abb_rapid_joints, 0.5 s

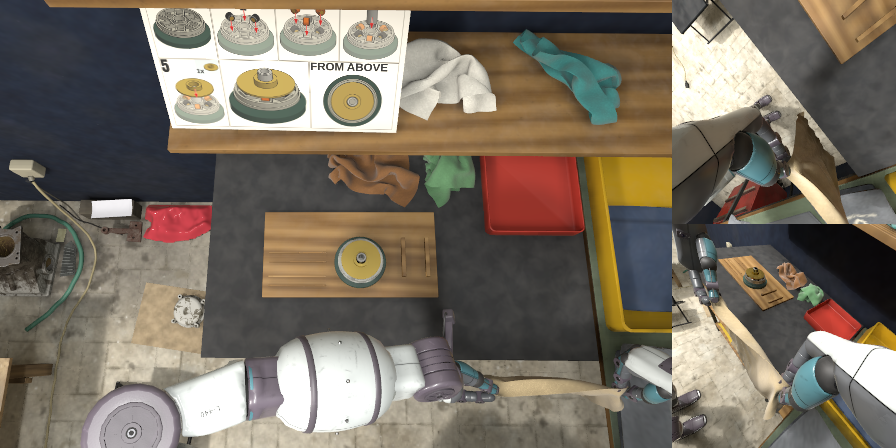R joints 108 68 -82 133 87 -73 31, 496 -190 216, -34 -6 -94, 75 58 -32, 0, tips 16 50 153, 28 62 155, 6 63 155. L joints 138 62 -124 138 109 -49 161, 446 69 204, -2 -91 -40, 25 -40 88, 0, tips 20 -53 153, 30 -66 156, 6 -64 155. Torso joints 454. Base. Camera 458 383 1209, 25 5 -97, 19 -98 0
T_ROB_R: MoveAbsJ [108.4,68.5,-81.6,133.3,87.2,-72.7,31.4], vmax, fine, tool0;
T_ROB_R: g_MoveTo 0.0;
T_ROB_R: Set_thumb [16.5,49.8,153.5];
T_ROB_R: Set_index [28.2,62.0,154.6];
T_ROB_R: Set_middle [5.8,62.8,155.3];
T_ROB_L: MoveAbsJ [137.7,61.9,-123.5,138.5,109.4,-49.0,161.1], vmax, fine, tool0;
T_ROB_L: g_MoveTo 0.0;
T_ROB_L: Set_thumb [19.8,-53.4,152.7];
T_ROB_L: Set_index [30.3,-66.0,155.5];
T_ROB_L: Set_middle [5.8,-64.4,154.6];
Set_torso [454.0];
Set_base [0.0,0.0,0.0];

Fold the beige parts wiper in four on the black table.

T_ROB_R: MoveAbsJ [105.4,65.0,-83.8,128.0,83.1,-69.7,29.5], vmax, fine, tool0;
T_ROB_R: Set_thumb [23.5,74.1,144.6];
T_ROB_R: Set_index [28.5,45.8,148.2];
T_ROB_R: Set_middle [6.6,53.9,150.6];
T_ROB_L: MoveAbsJ [134.1,59.8,-125.1,133.1,108.4,-46.9,156.9], vmax, fine, tool0;
T_ROB_L: Set_thumb [22.1,-61.8,149.7];
T_ROB_L: Set_index [29.0,-56.7,152.4];
T_ROB_L: Set_middle [6.0,-61.2,152.6];
Set_torso [452.1];
Set_base [0.1,-0.1,0.0];
